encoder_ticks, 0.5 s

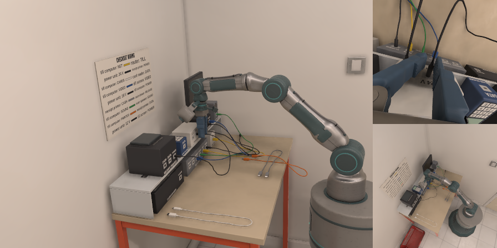R joints 2 41 55 3 84 -10, 705 -6 983, -1 6 -100, -13 99 6, 19. Torso joints 31. Base. Camera -43 1478 1594, 46 -83 -31, -88 -46 -8
2067,2516,2678,2084,3002,1939,19,31,0,0,2048

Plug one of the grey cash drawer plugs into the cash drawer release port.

2081,2473,2692,2096,3019,1931,19,32,0,0,2048
